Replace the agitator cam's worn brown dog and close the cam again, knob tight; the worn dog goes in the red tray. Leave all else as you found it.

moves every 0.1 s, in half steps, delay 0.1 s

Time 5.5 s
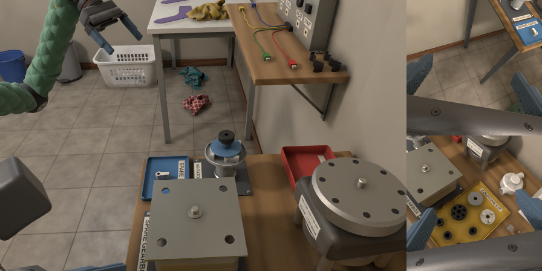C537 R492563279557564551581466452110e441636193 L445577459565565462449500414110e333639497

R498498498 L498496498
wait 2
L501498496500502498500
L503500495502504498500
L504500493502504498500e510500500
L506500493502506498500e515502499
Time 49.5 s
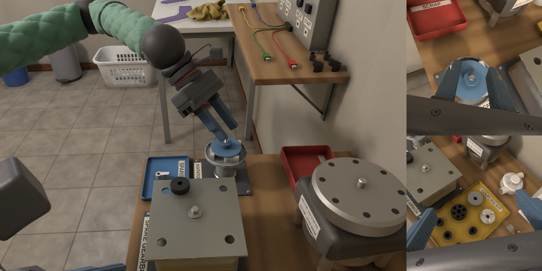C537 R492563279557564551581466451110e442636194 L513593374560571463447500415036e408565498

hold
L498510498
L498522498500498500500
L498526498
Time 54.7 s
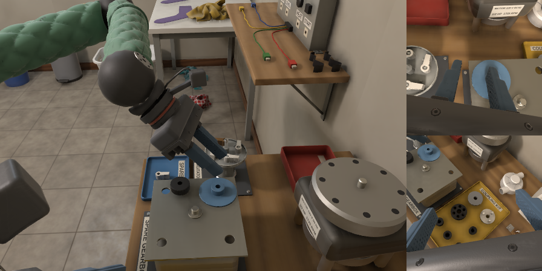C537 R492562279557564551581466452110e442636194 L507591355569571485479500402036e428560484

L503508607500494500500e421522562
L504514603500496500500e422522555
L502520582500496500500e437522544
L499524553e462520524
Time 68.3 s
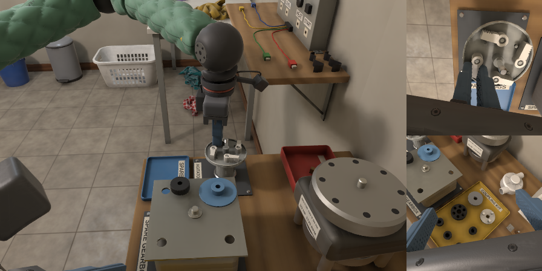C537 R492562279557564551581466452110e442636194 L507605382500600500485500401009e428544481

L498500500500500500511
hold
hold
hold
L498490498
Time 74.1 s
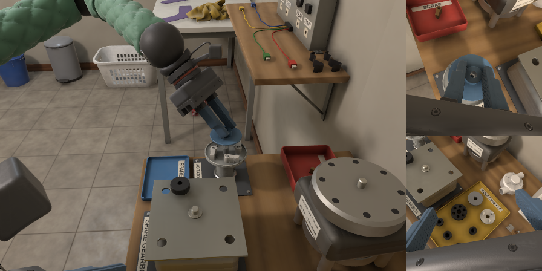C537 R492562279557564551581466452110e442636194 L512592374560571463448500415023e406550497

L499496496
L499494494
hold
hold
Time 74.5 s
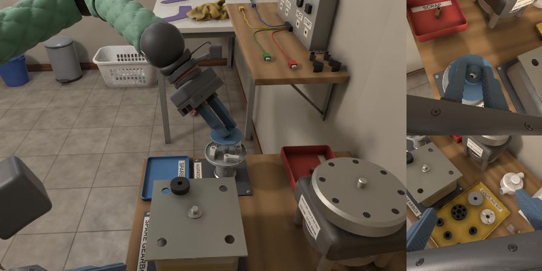C537 R492563279557564551581466452110e442636193 L513592374560571463448500415023e406550497

hold
L498502500
L498508500
L498514498
L498516498
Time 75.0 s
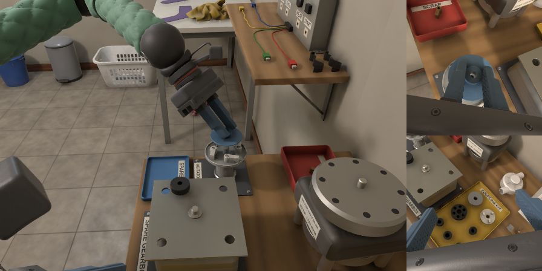C537 R492562279557564551581466452110e442636193 L513593374560571463448500415023e406551497

L498518498
L497520497
L497518497
L498512500
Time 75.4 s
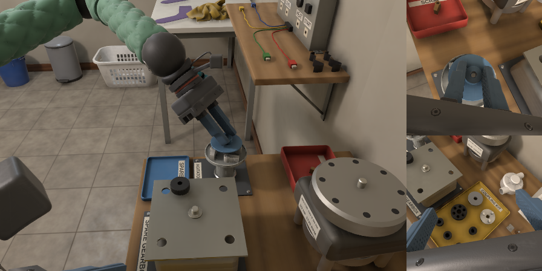C537 R492563279557564551581466452110e442636193 L513598374560571463448500415023e407553497

L498508500e507502497
L498504498500500500513e507496497
hold
hold
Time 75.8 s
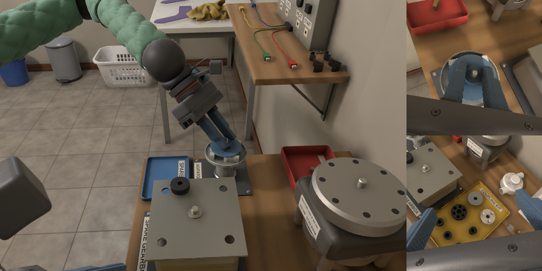C537 R492562279557564551581466452110e442636193 L513600374560571463448500415023e407553497

hold
L498494500
L498482500
L497466497
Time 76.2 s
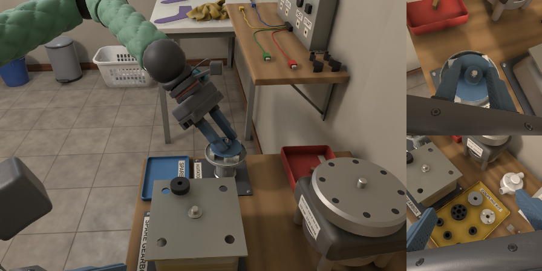C537 R492563279557564551581466452110e442636194 L513600374560571463448500415036e407552497

L490448488499492512500
L479434473498480528500
L463438447498464547500e568432443
L446454427498448563508e589418419
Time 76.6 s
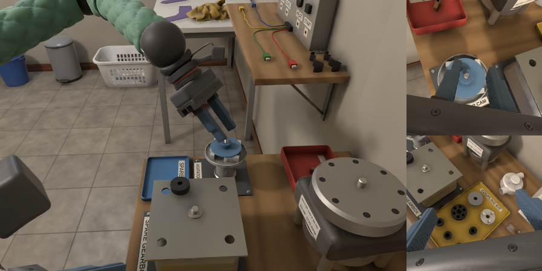C537 R492562279557564551581466451110e442636193 L511590372556576466454494411036e410548495

L439472415501436568500e602416399
L435492414508432567500e602426389
L433508414513434560500e598438382
L436520416517440551500e589452384
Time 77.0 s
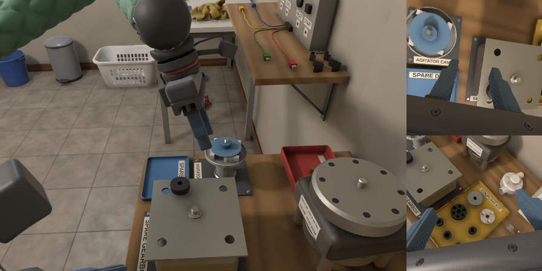C537 R492563279557564551581466451110e442636194 L497585353521597487508485401044e432527471

L451526436515456536500
L469524463510476519500
L485516486
L492504498502498502500
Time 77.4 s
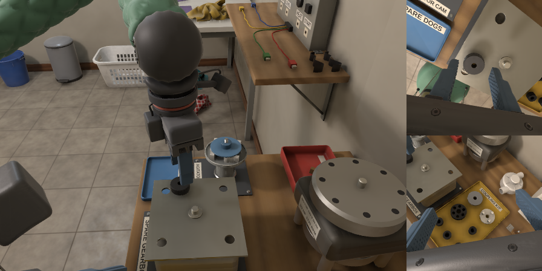C537 R492563279557564551581466451110e442636194 L489590341500600500537500407044e441523458

hold
hold
L500498500
hold
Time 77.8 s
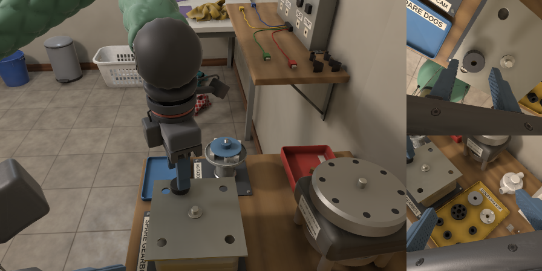C537 R492563279557564551581466451110e442636193 L488591341500600500537500407044e441523458

hold
L498498502
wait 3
L500512502
L499526504498500500500
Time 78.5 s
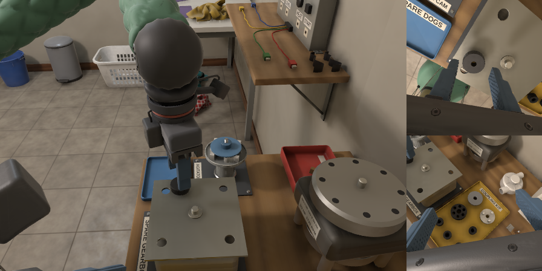C537 R492563279557564551581466451110e442636194 L488591342500600500537500407044e441523458

L497530503
L498526502
L498520500
L498512500500500500460
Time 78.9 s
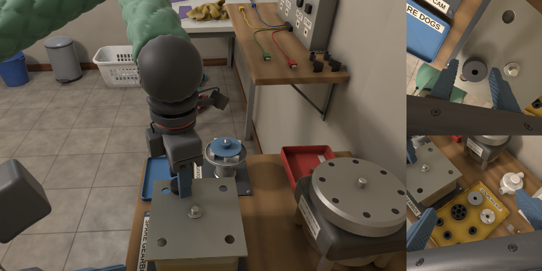C537 R492563279557564551581466451110e442636194 L489598342500600499537500407044e443527459

L498504500500500500460
L498498502500500498460
L498498502500500498490
L498496500500500500490
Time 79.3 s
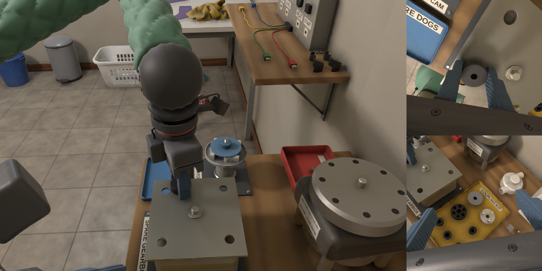C537 R492563279557564551581466451110e442636194 L489599342501600500537499407032e443527459

L498488500500500500490
L499476504500496500500
L508460518500482500500
L521452533500462500500e483482511
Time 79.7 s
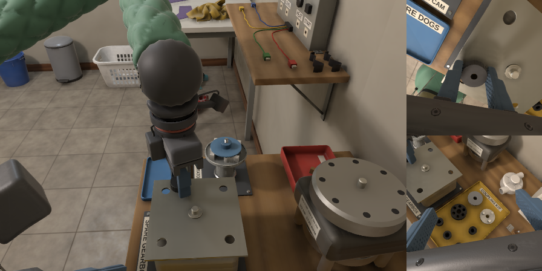C537 R492563279557564551581466451110e442636194 L489596343500600500540500408032e441525460

L537460555500436500500e475482519
L547472574500412500500e472488527
L552486581500400500500e474494527
L550494579500398500500e479498522
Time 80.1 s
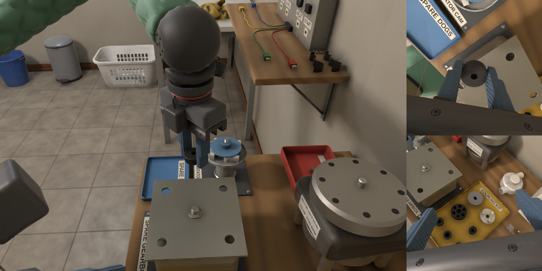C537 R492562279557564551581466451110e442636194 L498589355500600499581499441032e434521466

L554504581500402500500e484504519
L553512577500412500500e488508516
L538520560500438500500
L523522536502466500500
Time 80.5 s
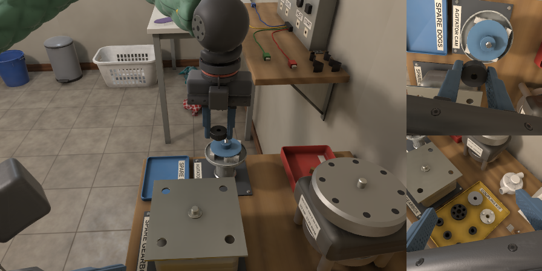C537 R492563279557564551581466451110e442636194 L509591372500600499600500505032e429522471

L509512516502486498500
hold
hold
L498496498500500500500
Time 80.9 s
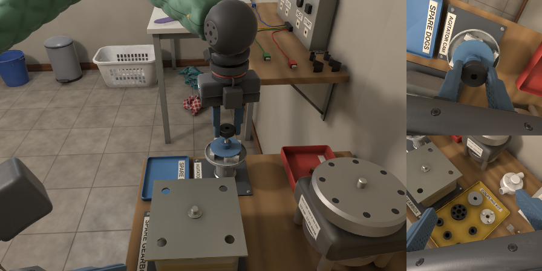C537 R492563279557564551581466452110e442636194 L511594376501600500599499515032e429523471

hold
L498502500
L496506499
L496508499
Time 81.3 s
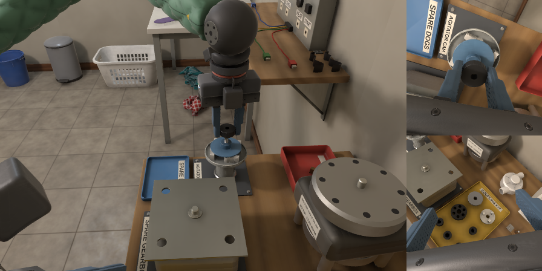C537 R492563279557564551581466452110e442636194 L511594375500600500599500515032e429523471

L496508499
L498508500
L498506500500508500500
L498504500500546500500
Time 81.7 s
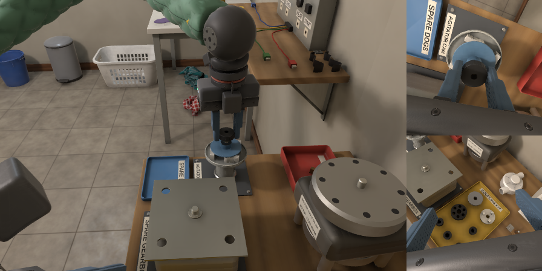C537 R492563279557564551581466451110e442636194 L511597375501600500599499514032e430524472

L496502499500588500500e515524499
L496502499500608500500
L496502499500612500500
L496502499500612500500e513526499
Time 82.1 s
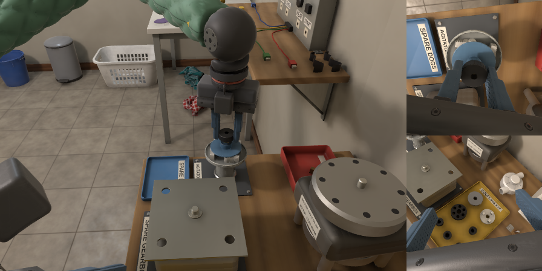C537 R492563279557564551581466451110e442636193 L511597375501600500589499454032e431529473

L496502499500616500500
L496502501500612500500
L496502501500614500500e513526499
L496502501500614498500
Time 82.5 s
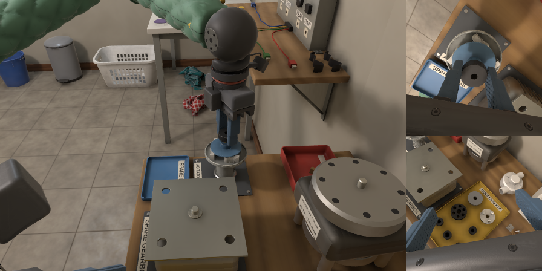C537 R492563279557564551581466451110e442636193 L511597375500600499525499403032e432533474

L496502501500616498500
L496502501500614500500e510524500
L495502503500612500500
L495502503500614500500e511522498
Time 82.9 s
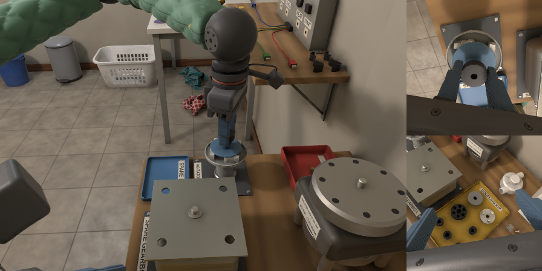C537 R492562279557564551581466451110e442636194 L511597375500600500445500416032e432537475

L495502503500616500500
L495502503500614498500e511522496
L495502503500614498500
L497502505500614500500e509520498
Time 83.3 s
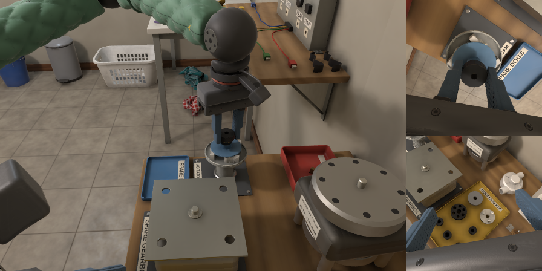C537 R492563279557564551581466451110e442636193 L511597375500600499401500485032e433540475

L497502505500614498500
L497502503500612498500
L497502503500616498500e511520494
L497502503500614498500
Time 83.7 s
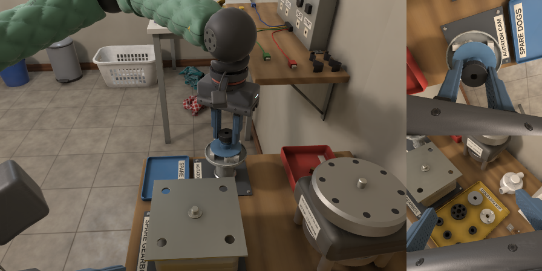C537 R492563279557564551581466451110e442636194 L511597375500600499423500563032e434544476

L499502504500614498500
L499502504500616498500e509518496
L499502504500614498500
L500502502500614498500
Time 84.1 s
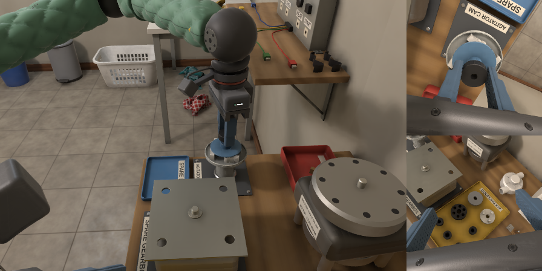C537 R492562279557564551581466451110e442636194 L511597375499600500496500600032e434546476

L500502502500604498500e507514497
L500502502498568498500
L498502502498526498500
hold
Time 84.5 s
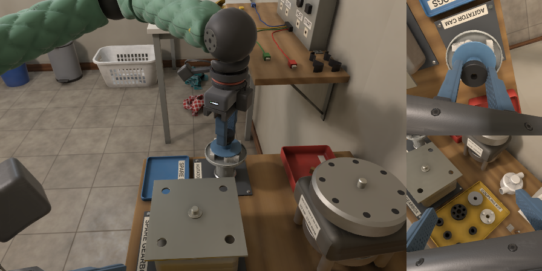C537 R492563279557564551581466451110e442636194 L511597375500600500553500585032e434547476

L498502502500502500500
hold
hold
L498502502500500500510
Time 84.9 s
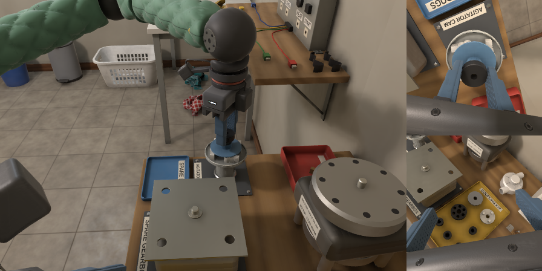C537 R492563279557564551581466451110e442636194 L511597375500600500554500584032e434548476

hold
hold
hold
L498496500500492500500
L498494498500454500500
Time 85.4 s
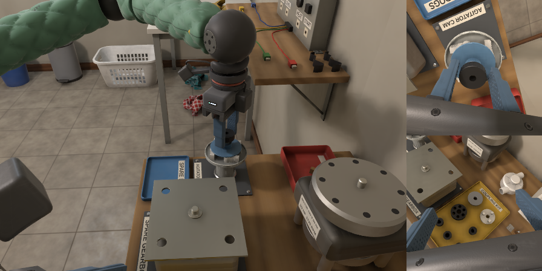C537 R492563279557564551581466452110e442636194 L511598376500600500554500584042e434548476

L498496498500412500500
L498498498500392500500e506492493
L498498500500390500500
L498494498500388500500e506488491
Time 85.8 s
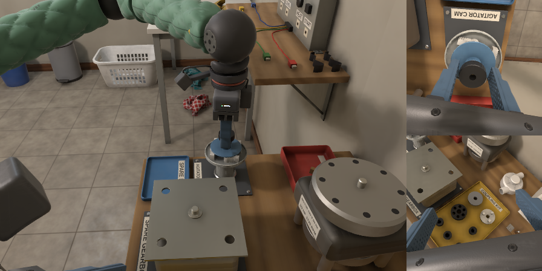C537 R492562279557564551581466452110e442636194 L511598376500600500503500600042e434547476

L498496498500386500500
L498496498500388500500
L498498500500388500500e506490491
L498496500500388500500
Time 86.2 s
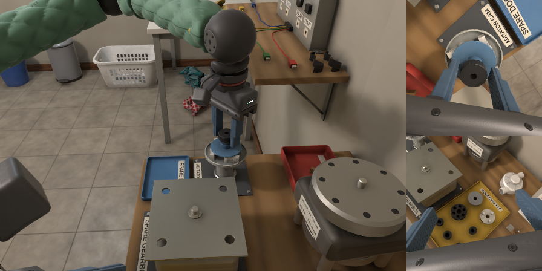C537 R492563279557564551581466451110e442636194 L511598375500600500422500562042e433543476

L496496499500386500500e504486493
L496498499500388500500
L498496498500386500500
L498496498500390500500e506488491
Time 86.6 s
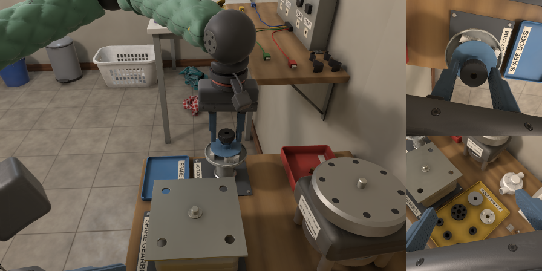C537 R492562279557564551581466451110e442636194 L511598375500600500402500483042e433540475

L498496500500388500500
L498496500500386500500e504486491
L498498500500388500500
L498498500500390500500e506488489
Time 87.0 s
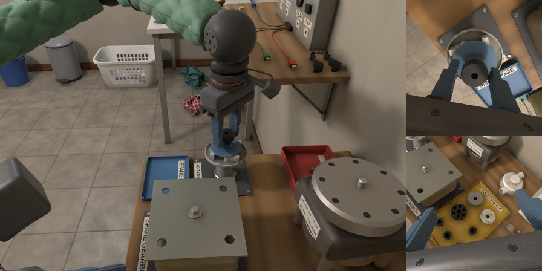C537 R492563279557564551581466451110e442636194 L511597375500600500446500416042e432536475

L498496500500386500500
L498496498500388500500e507484487
L498498498500388500500
L498496500500388500500
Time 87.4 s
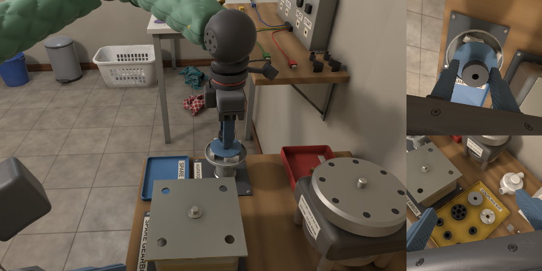C537 R492563279557564551581466451110e442636194 L511598375500600499526499403042e431532474

L498496500500386500500e505482487
L496496499500388500500
L497496497500388500500
L498498498500386500500e507482485
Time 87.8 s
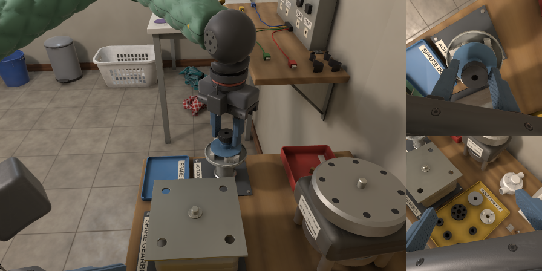C537 R492563279557564551581466451110e442636194 L511597375500600500589499455042e430528473

L500498498500398500500
L498496500500434500500
L496496501500476502500
hold
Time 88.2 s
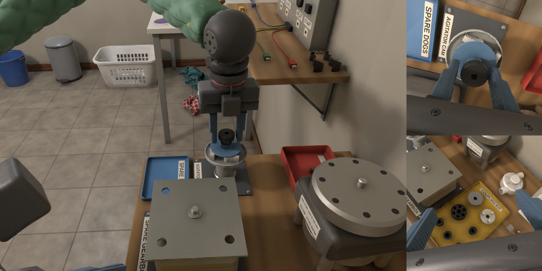C537 R492563279557564551581466451110e442636194 L511598375501600500599499512042e430525472

L498498500500500500460
L498498498500500498460
L498496498500500500464
hold
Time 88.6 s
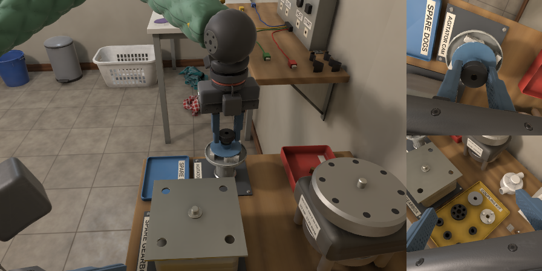C537 R492563279557564551581466452110e442636194 L511598375500600500599500514033e430525472

L496496499500508500500
L496496499500548500500e511510494
L496498499500588498500
L497498497500608498500
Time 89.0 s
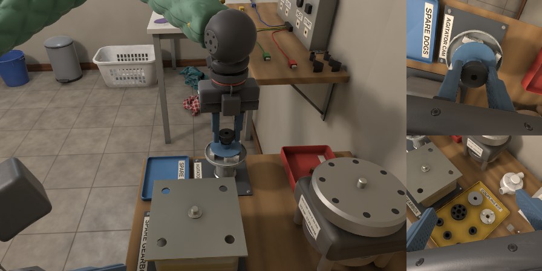C537 R492563279557564551581466451110e442636193 L511598375500600500600500490033e430527472

L497498497500612498500e515526497
L497498497500614498500
L496498499500614498500
L496498499500616500500e513526499
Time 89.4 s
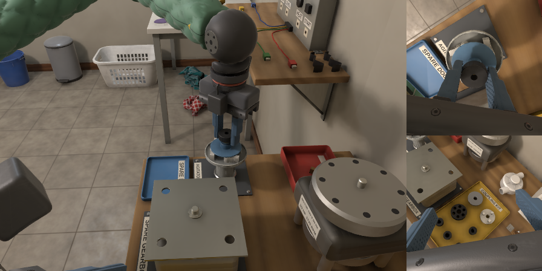C537 R492563279557564551581466451110e442636193 L511598375500600500570500428033e431530473

L496496499500614500500
L496496499500616500500e510524500
L496498499500616500500
L496498499500616500500e511522498
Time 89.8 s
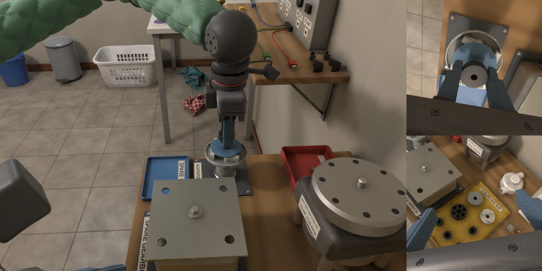C537 R492563279557564551581466451110e442636193 L511598375500600500493500400033e432534474

L496498501500612500500
L496498501500614500500
L496498501500616500500e511522498
L496498501500612500500
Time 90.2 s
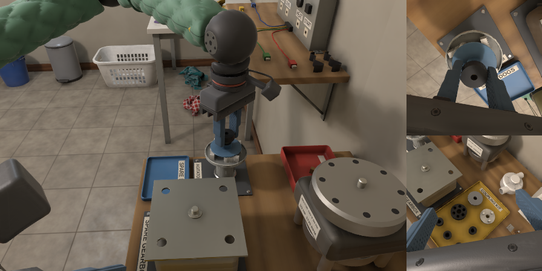C537 R492563279557564551581466451110e442636194 L511598375500600500415500448033e433539475

L496498501500614500500e511522496
L496498501500614500500
L498498502500614500500e509516496
L498498502500616500500
